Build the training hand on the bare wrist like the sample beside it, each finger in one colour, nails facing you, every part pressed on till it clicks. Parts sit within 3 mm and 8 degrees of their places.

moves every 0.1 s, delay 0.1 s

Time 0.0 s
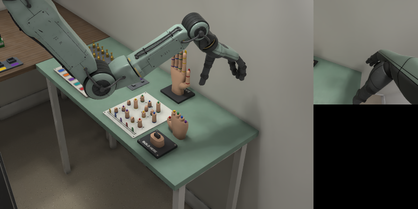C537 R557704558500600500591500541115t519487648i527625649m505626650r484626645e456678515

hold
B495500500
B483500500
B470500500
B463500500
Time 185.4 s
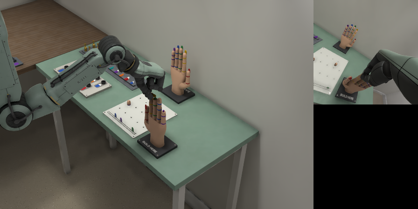C537 R495712543507600500585493552000t511552647i526548645m508554576r487551568e395690492

Rt510522492i503487493m500500502r500500502
R502499502m500501499r500501499
Ri501489494m500501498
R502499503t511520492m500500498r500501498
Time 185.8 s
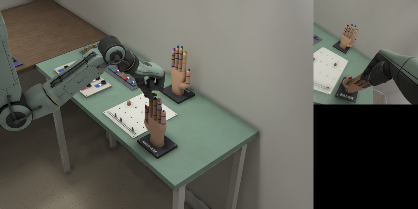C537 R495712543507600500585493552000t510556646i525547645m508554578r487551569e395690492

Rm500500498
Ri503488493
Rt509494503i497515505m500499501r500499501
Ri498516506m500498506r500498505
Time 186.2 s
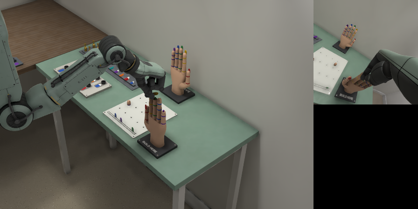C537 R495712543508600500585493552000t510556645i525547645m508554577r487552568e395690492

Rt510511497i501498500m500499507r500498506
Rt511517494i503490495m500500502r500499502
Rt510521492i503485492m500501497r500501498
hold
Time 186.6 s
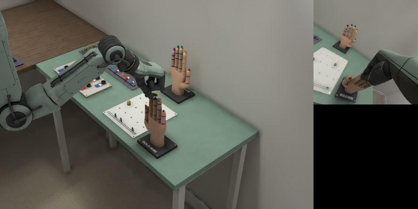C537 R495712543507600500585493552000t510555646i525547645m508553581r487550572e395690492

Rt512520492i503488493m500500497r500501497
Rm500500497r500501497
Ri502489494
hold
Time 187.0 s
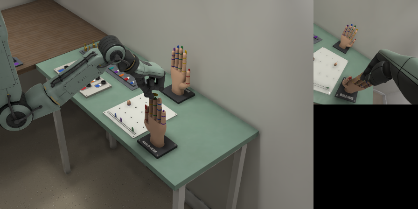C537 R495712543507600500585494552000t510556646i525545644m508554578r487551568e395690492

Rm500500499
Rt510516495i502492496m500501497r500501498
Rt509508498i501499500r500501497
Rt508501501i500506503m500501497
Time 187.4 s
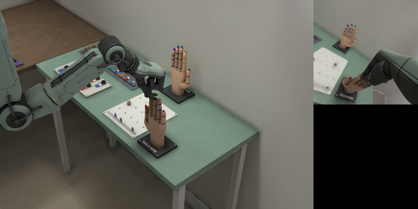C537 R495712543507600500585494552000t510555646i525547645m508555575r487552566e395690492

Rt508498501i500508503m500499500r500500501
Rt508499501m500499504r500499504
Rt509505499i500502501m500498506r500498505
Rt509514495i501494497r500498504
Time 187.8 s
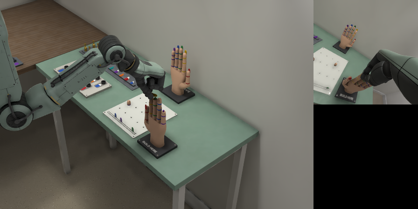C537 R495712543507600500585493552000t510553646i526548645m508553578r487551569e395690492

Rt511522492i503486493m500500501r500499501
Rm500501498r500501499
Ri503488493r500501498
Rm500500498r500501498
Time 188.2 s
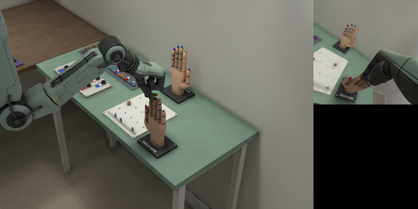C537 R495712543507600500585494552000t510555646i525546644m508554578r487551569e395690492

Rt512520492m500500498
hold
Rr500500499
Rt511519492
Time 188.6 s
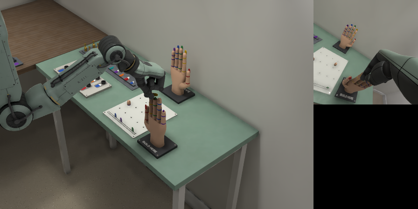C537 R495712543507600500585494552000t510556646i525545643m508554576r487552568e395690492

Rt509512496i501497499m500501497r500501497
Rt509504499i501504502
Rt508498502i500509504r499501498
Rm500499502r500499502
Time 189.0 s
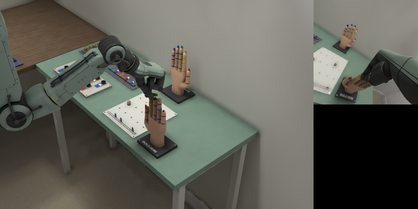C537 R495712543507600500585493552000t510554646i525547645m508555574r487552565e395690492

Rt507500501i500507503m500498505r500498505
Rt508508498i501500500m500498506r500498506
Rt509517494i502491496
R501500502t510522491i503486492m500500501r500501500
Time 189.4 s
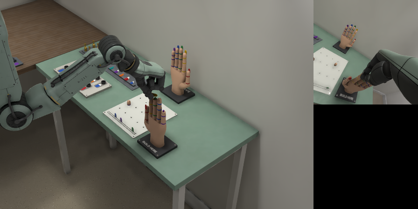C537 R495712543507600500585493552000t510554646i526548645m508553579r486550571e395690492

R501496502t510518494i502490495m500501498r500501498
R501486502t510513496i501496498m500501497r500501497
R501479502t510509498i501500500
R500483501t509493503i498515505m500499502r500499502
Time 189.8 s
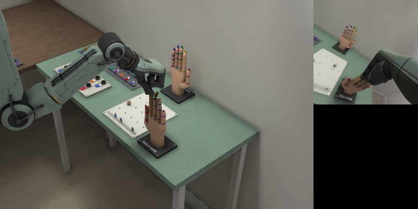C537 R495708544508600501585493552000t510557645i525547645m508554577r486551569e396690493

R500489500i497515505m500498506r500498506
R500494500t507494503i497513505m500499508r500498508
Ri499512504m500500508r500499507
Rt507496502
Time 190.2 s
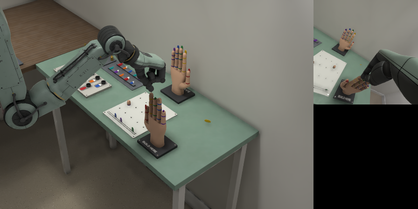C537 R495704544508600501585493552000t510554647i525551647m508553585r486549576e399690494

Rt507498501i500509503m500500503
Rt507498501m500499500
Rt506498501i501507503m500500498r500500498
Rm500500497r500500497
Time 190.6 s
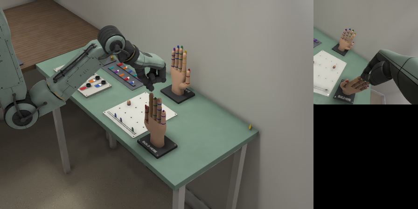C537 R495704544508600501585493552000t511556646i525552647m508552587r486549578e399690494

Rt505497501m500500497r500500497
Ri501507503m500500497r500500497
Ri501507503
R504497499t504495501i502508503r500500499
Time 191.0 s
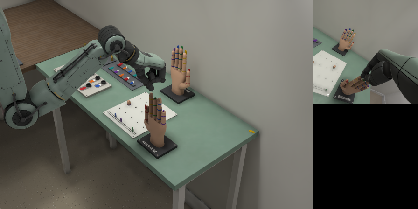C537 R495704544508600501585493552000t512556645i526554648m508553583r486549574e399690494

R513493499500500501500t503486502i501514504m500500502r500500503
R523493498t503478503i500522504m500500505r500499505
R533496497500500501500t502478502i499525503m500500506r500499506
R538499497500500501500t501487500i498521501
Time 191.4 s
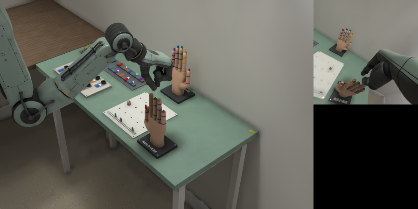C537 R502701543507600501585494553002t515539648i527568652m508552587r486548577e405690496

R539500497t502495500i498510498
R538501496500499501500i498502498
R538501496t502500501i498499499
R539501496500500500500i498499499
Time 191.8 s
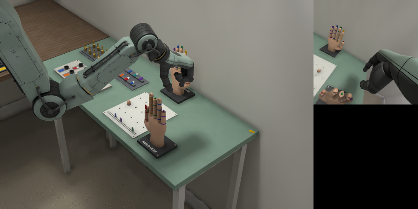C537 R522702541504600501584496553017t517531648i524582651m508553590r486548580e423686500

R539501497500500500500t502500500i498499499
R538501497i498499499
R538501496500500500500i498500500
R538501496t501500500i499500500
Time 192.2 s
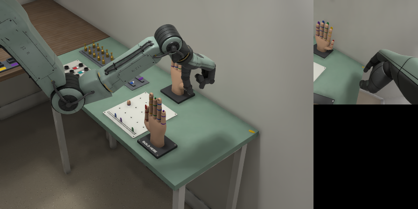C537 R537702540503600501584497554016t518531648i522581650m508553590r486548580e434682501

R539501497500500500500t501501501i499500500
R539502497500500501500
R539501497
R538501497500499500500
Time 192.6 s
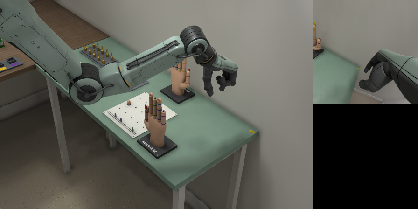C537 R556703538501600500584499554016t519532649i521581650m508553590r486548580e452671502

R538501496
R535501496
R528501498500500500500
R519501499
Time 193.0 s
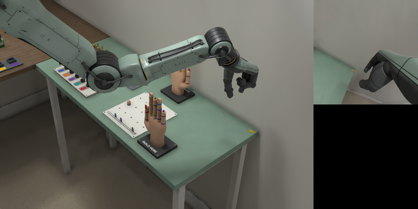C537 R571704537499600500584500555016t519532649i521581650m508553590r486548580e465660503

hold
hold
hold
hold
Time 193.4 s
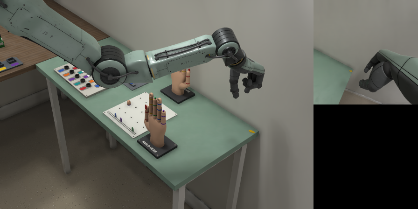C537 R573704537500600500584500555016t519532649i521581650m508553590r486548580e467659503

hold
hold
Rt518508500i499514501m500499505r500500501
R500499500t548528490i499541496m498511536r500499518
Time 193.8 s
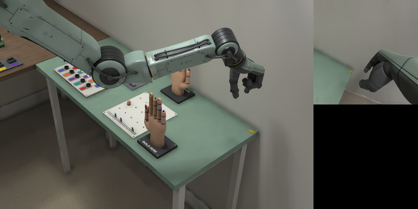C537 R573704537500600500584500555016t520532649i521582650m508552590r486548580e466659503

Rt559551472i508572480m496562560r496531556
Rt541566454i510566472m494615535r492592555
Rt502567447i510543474m500611496r492616518
Rt485544466i508516487r496587483
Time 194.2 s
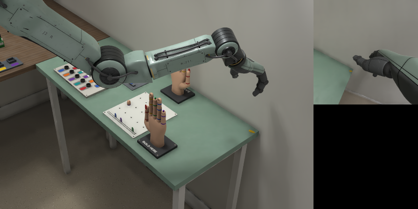C537 R573704537500600500584500555037t585604604i529662625m503659642r479632643e466659503

Rt490518485i505508492
Rt496501501i504499501m501499501r500511490
Rt497490512i503491509m500442524r501473516
Rt488482519i503474521m501385500r505408515
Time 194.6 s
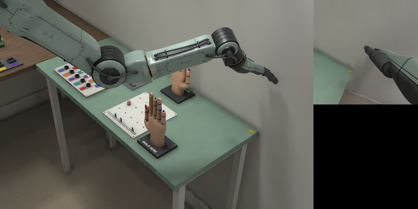C537 R573704537500600500584500555024t571620594i535665623m506661640r478662627e466659503

Rt477477519i502470521m501387449r508381469
Rt474481512i501478513m501435431r507416429
Rt483487507i500487506
R500500500t493495501m500499487
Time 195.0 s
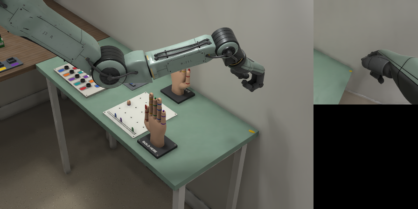C537 R573704537500600500584500555000t545597613i537636643m507548589r486544585e466659503

Rt499498500m500500493r500501494
Rm500501494
R500503500t500499500e500503500
R500508500t499499500e500509500
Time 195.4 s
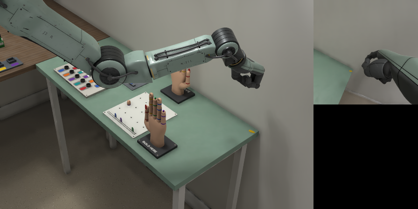C537 R573704537500600500584500555000t542593613i537632645m507548577r487545571e466659503

R500514500e500515500
R500519500e500519500
R500524500e499521500
R500526500e499522500
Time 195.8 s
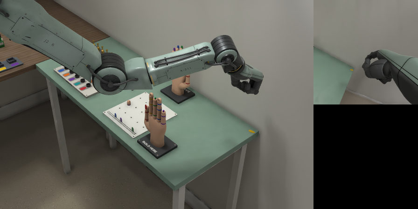C537 R573713537500600500584500555000t541593613i537632645m507548577r487545571e466667503

R500525500e499522500
R500522500e499521500
R500518500e500520500
R500518500e500520500
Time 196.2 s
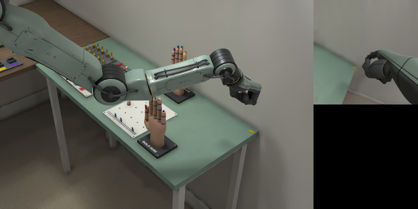C537 R573723537500600500584500555000t541593613i537632645m507548577r487545571e466676503

R500520500e500521500
R500521500e500521500
R500520500e500521500
R500520500e500521500
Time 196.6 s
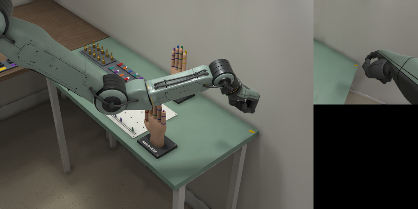C537 R573732537500600500584500555000t541593613i537632645m507548577r487545571e466686503

R500521500e500521500
R500521500e500521500
R500521500e500521500
R500520500e500521500
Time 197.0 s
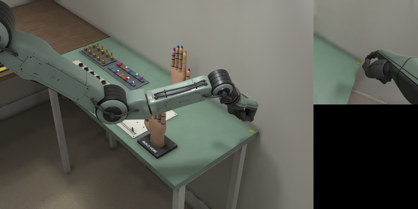C537 R573742537500600500584500555000t541593613i537632645m507548577r487545571e466695503

R500519500e500521500
R500516500e500521500
R500511500e500516500
R500505500e500508500
